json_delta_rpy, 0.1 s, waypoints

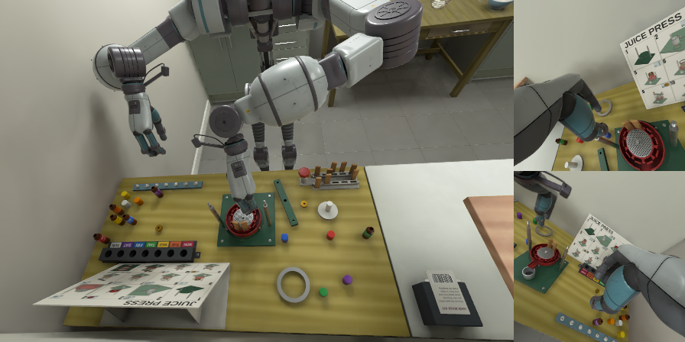R 540 -353 346, 1 0 -100, 100 0 1, 41, tips 21 27 153, 34 89 154, 9 88 155. L 735 -63 270, 6 3 -100, -96 -29 -7, 17, tips 21 -32 153, 23 -84 155, 9 -54 92. Base. Camera 1045 54 899, -55 -12 -82, -2 99 -13

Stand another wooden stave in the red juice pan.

{"right": {"position": {"x": -0.9, "y": 1.9, "z": 0.8}, "rotation": {"roll": -0.2, "pitch": 0.1, "yaw": -0.5}, "thumb": {"thumb_x": -0.2, "thumb_y": 0.2, "thumb_z": 0.1}, "index": {"index_x": -0.1, "index_y": -0.2, "index_z": 0.3}, "middle": {"middle_x": 0.0, "middle_y": 0.2, "middle_z": 0.1}}, "left": {"position": {"x": -42.7, "y": 73.2, "z": -10.6}, "rotation": {"roll": -0.5, "pitch": 1.0, "yaw": -16.0}, "thumb": {"thumb_x": 0.4, "thumb_y": 0.7, "thumb_z": 0.0}, "index": {"index_x": -0.1, "index_y": -0.2, "index_z": 0.0}, "middle": {"middle_x": 0.0, "middle_y": 0.0, "middle_z": 0.1}}, "base": {"forward": 0.1, "left": 0.6, "turn_left": 0.0}}
